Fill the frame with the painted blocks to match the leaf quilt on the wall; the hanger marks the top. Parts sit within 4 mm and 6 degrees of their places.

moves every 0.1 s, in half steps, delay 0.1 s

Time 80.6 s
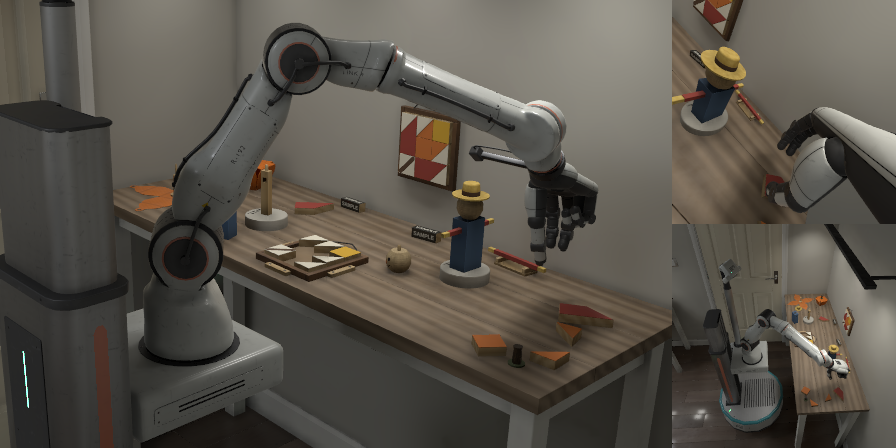C519 R604645646507600502547495588062t521525676i533608678m509608678r486557594l470555585e492560603

R551558479496468508500
R539560486498476506500
R524554491498484504500
R508538496
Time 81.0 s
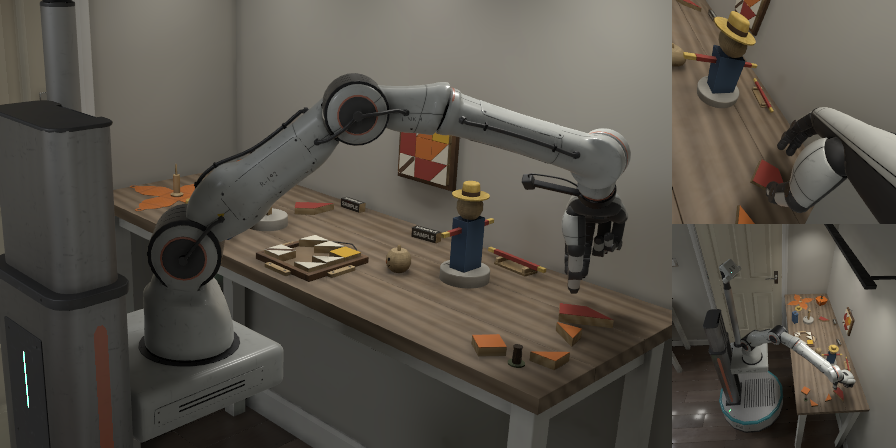C519 R614658642500600500526499597062t521525676i533608678m509608678r486557594l470555585e510578602

R500514500
hold
R498496500500500500500
hold
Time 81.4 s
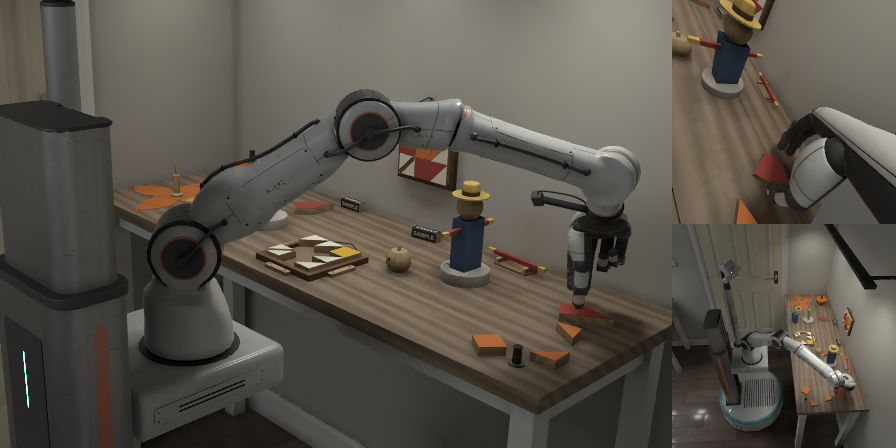C519 R615661642500600500525500597062t521525676i533608678m509608678r486557594l470555585e510579602

hold
R496510502
R496524502
R496534502
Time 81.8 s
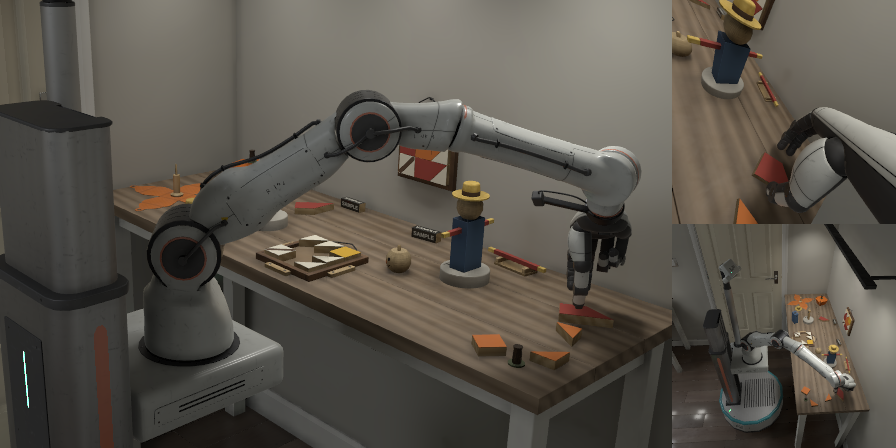C519 R614663642500600500525500597062t521525676i533608678m509608678r486557594l470555585e511579602

R496532500t500503500i500497500m500497500
R496526500t500509500i500491500m500492500
R498518500t500512500i500488500m500488500
R498508500t500511500i500489500m500489500
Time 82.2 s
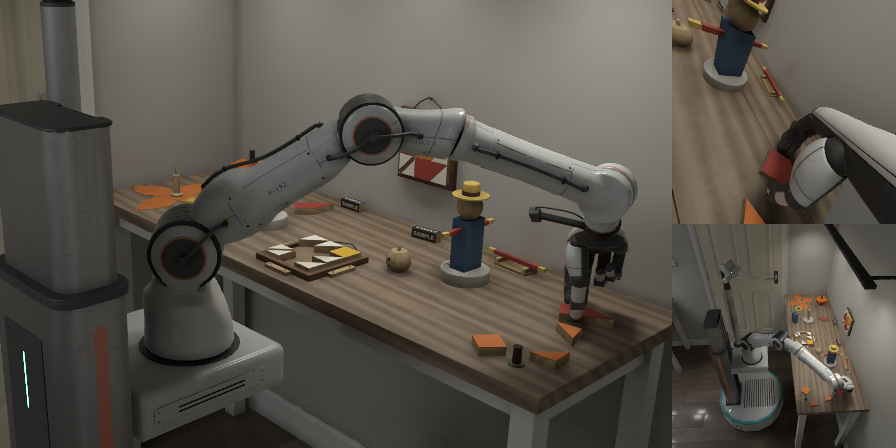C519 R614670642500600500525500597051t522530677i533602678m509603678r486557594l470555585e512581602

Rt500502500i500499500m500500499
Rt500506499i500499499m500500499r500501497l500501497
Rt501511497i499497498m500498498r500500496l501501496
Rt501510498r500500496
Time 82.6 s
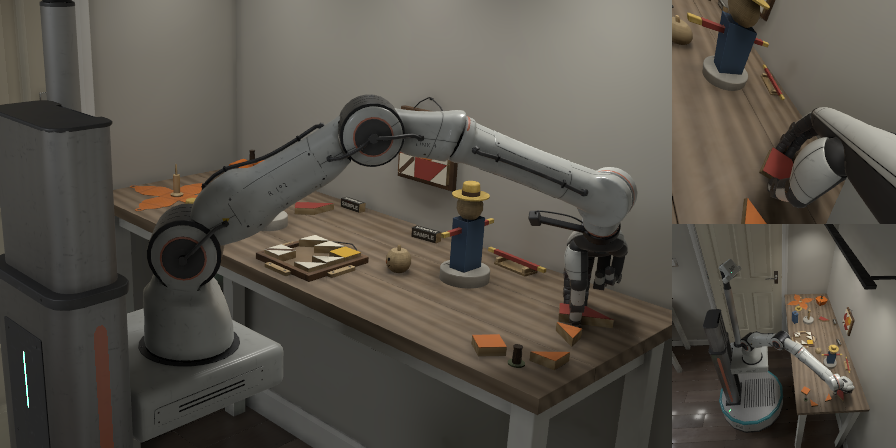C519 R614671642500600500525500597046t521533677i534600678m509601678r486557592l469556583e512581602

Rt501511498i499493499m500493499r500500496l501501496
Rr500500496
Rr500501496l501501497
R496496502r500501496l500501497
